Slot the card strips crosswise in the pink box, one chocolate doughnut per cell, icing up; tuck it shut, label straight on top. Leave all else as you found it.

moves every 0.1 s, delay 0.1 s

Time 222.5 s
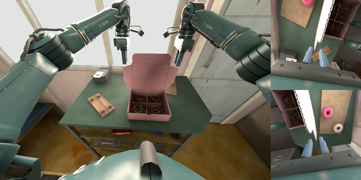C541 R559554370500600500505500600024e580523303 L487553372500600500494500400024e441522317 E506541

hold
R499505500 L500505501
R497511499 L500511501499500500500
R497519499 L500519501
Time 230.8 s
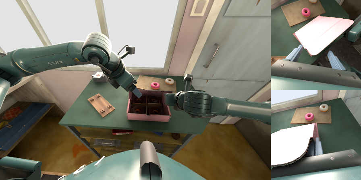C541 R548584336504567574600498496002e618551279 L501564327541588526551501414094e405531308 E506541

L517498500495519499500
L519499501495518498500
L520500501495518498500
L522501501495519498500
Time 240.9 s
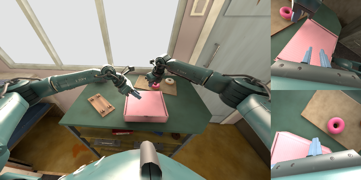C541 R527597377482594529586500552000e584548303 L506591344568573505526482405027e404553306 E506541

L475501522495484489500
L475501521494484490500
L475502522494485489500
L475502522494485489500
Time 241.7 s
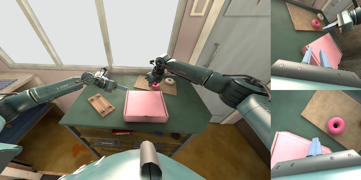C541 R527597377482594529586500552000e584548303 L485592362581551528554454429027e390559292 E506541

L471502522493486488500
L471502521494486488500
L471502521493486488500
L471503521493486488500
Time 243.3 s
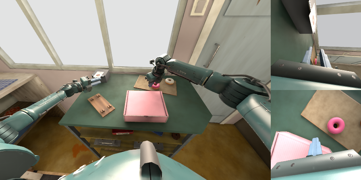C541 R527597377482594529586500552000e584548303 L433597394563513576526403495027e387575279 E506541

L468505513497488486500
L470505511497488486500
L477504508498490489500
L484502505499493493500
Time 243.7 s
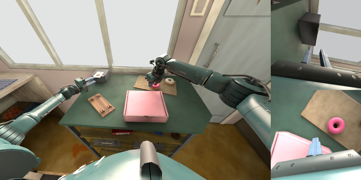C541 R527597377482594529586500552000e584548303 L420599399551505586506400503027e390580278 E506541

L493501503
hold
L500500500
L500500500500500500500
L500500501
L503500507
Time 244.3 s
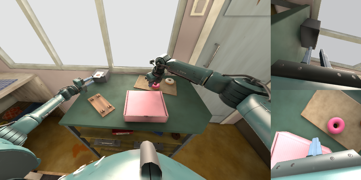C541 R527597377482594529586500552000e584548303 L417600400548504588502400503027e391582278 E506541

L506501514500501500500
L509501518
L509501519500501500500
L509500517
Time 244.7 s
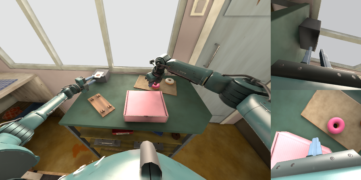C541 R527597377482594529586500552000e584548303 L420600406549503587501400503027e397581285 E506541

L507500514
L504501508
hold
hold
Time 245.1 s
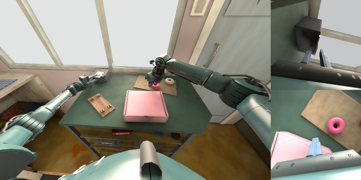C541 R527597377482594529586500552000e584548303 L422600410549503587501400503027e400581289 E506541

L500499499500500500474
L500500500
L500500500
hold
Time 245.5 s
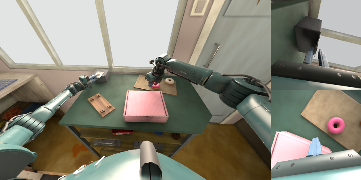C541 R527597377482594529586500552000e584548303 L422600411549503587502400503013e400581289 E506541

hold
hold
hold
hold
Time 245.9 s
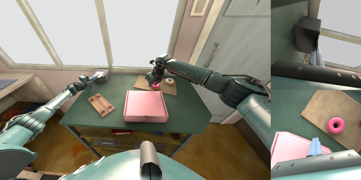C541 R527597377482594529586500552000e584548303 L422600411549503587501400503000e400581290 E506541

R496499495501500500500 L499496497
R492497488503501500500 L500490494
R485493476504502500500 L501483491
R480490466505504500500 L506482489
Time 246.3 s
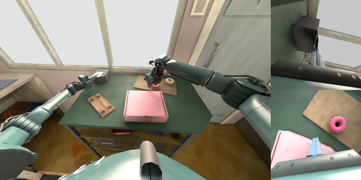C541 R524595372483593533586498550000e587547302 L422596408549503587501400503000e396580286 E506541

R478490460503503501500 L517488484499500500500
R480491459501502502500 L530496478497499500500
R486493467499501502500 L540498472497499500500
R492495478498501502500 L544498469497500500500
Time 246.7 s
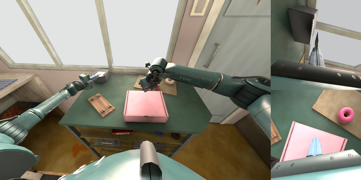C541 R516592357482592536588498548000e590546301 L431593401548506588502400506000e391579281 E506541

R497498489 L545497467497500500500
L545497466497500500500
L544497465497500500500
L543497465497499500500
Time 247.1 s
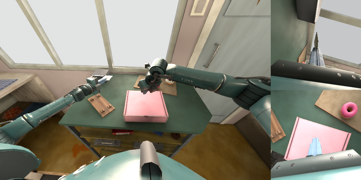C541 R515591353482592535588500547000e591546300 L449592388547510587502401510000e386578275 E506541

L544497465496499500500e500501498
L544497465496500500500
L543497464497500500500
L543497464497499500500
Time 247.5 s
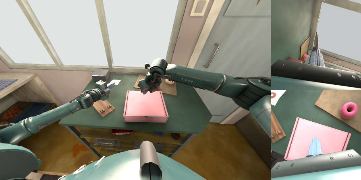C541 R515592353481592535588500547000e591546300 L469591371546515587502401516000e387579274 E506541

L543498464497499500500
L543498466497500500500
L543499466496500500500
L544498465496499500500
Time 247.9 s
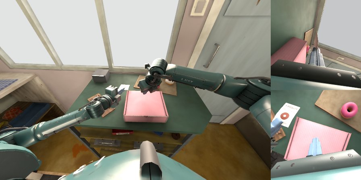C541 R515592353482592535588500547000e591546300 L487590356545520587502402521000e394587276 E506541

L544499465497499500500e535525511
Re500496501 L544500466497499501500e539526510
L544501468497499501500e544526507
L542501469497499500500e546523503
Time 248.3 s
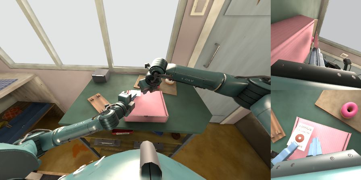C541 R515591353482592535588500547000e591545300 L503589344544524587502403525000e406594279 E506541

L533501476498499500500
L523500484499500500500
L510501493
hold
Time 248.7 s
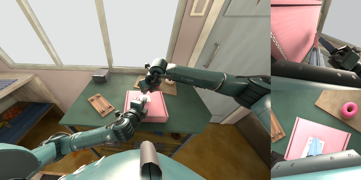C541 R515591353482592535588500547000e591545300 L515590335542526587502404528000e421602280 E506541

hold
hold
R500506500 L500505501498500500500
R500512500 L500510502497500500500
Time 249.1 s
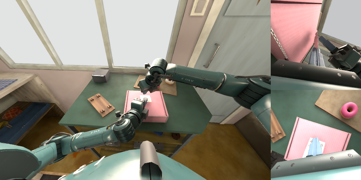C541 R515592353481592535588500547000e591545300 L516591335542527586502404529000e422603280 E506541

R500517500 L500514502497500500500
R499518500 L500515502497500500500
R499517500 L500515502496500500500
R500515500 L500513502497500500500
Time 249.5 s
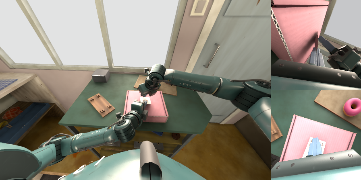C541 R515598353482592535588500547000e591548300 L516596336542530585502405532000e421603279 E506541

R500513500 L500507501498500500500
R501510500
R501511499 L500500501
hold
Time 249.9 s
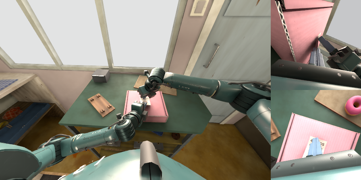C541 R515601354481591536588500547000e591550300 L516598337543532585502406535000e421603279 E506541

hold
L500501500500500501513
hold
hold
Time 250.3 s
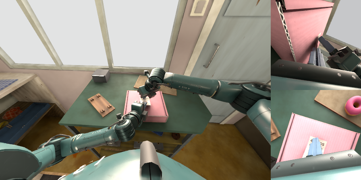C541 R515601354481591536588500547000e591550300 L516599336542532585502406535012e421603279 E506541

hold
L500499497
L500498491
L499498486
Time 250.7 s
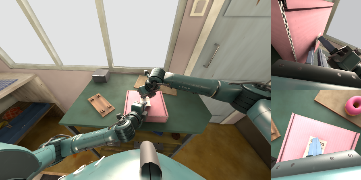C541 R515601354481591536588500547000e591550300 L516598335542532585502406535013e421604278 E506541

L499497483
R501507500 L497496481
R501502500 L493494482498500500500
R501496498 L483491487496500502511
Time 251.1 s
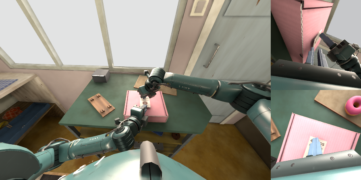C541 R515601354481592535588500547000e591550300 L515597328543533584502406535013e421605276 E506541

R500489496 L471487494494500503500e478488506
R500487491 L461487503492501504500
R499493483 L455490514491502505500
R500501481 L453492522490503505500
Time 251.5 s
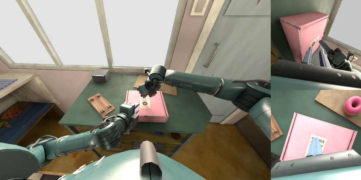C541 R515597351482592535588500547000e592548300 L502592326542543580507410544024e413600277 E506541

R500508486 L452493526490503505500
R500511493 L451493525490504505500
R500512498 L452494525490503505500
R500509499 L459494521492503504500
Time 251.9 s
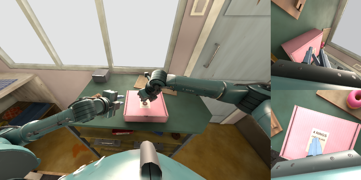C541 R515600346482592535588500547000e594550298 L482589336542556571516418555024e392583277 E506541

R500505500 L470496515494502503500
R500501500 L482498508
R500494500 L493500504
R500489495
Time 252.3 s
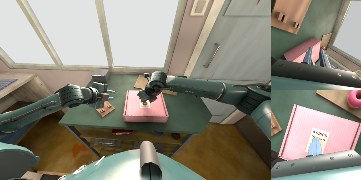C541 R515600346482592535588500547000e594550298 L471587342541562566520423560024e381569274 E506541

R500488487
R500495482
R500503482
R499510487
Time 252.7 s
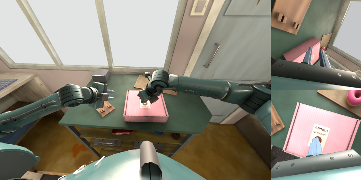C541 R515598340482592535588500547000e595549298 L471587342541562566520423560024e381569274 E506541

R499513494
R500511498
R500506500
hold
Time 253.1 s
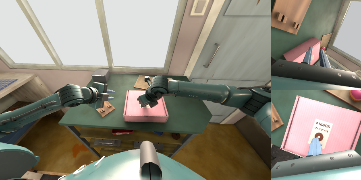C541 R515601338482592535588500547000e596551297 L471587342541562566520423560024e381569274 E506541

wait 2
R500497500 L500498500499500500536
R501489500499500500540 L500496500
R504478501500500500540 L500494500
R509473501500500500540 L500494500
